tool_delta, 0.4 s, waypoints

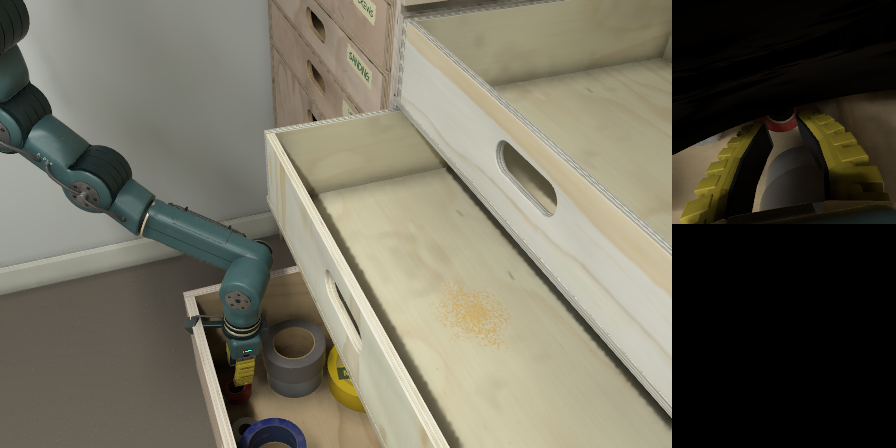R -168 1003 790, -12 99 4, -34 -8 94, 27. Base. Camera 1066, 1 63 77, 100 -1 0

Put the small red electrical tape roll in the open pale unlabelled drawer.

R499499510500499500540 B500500500
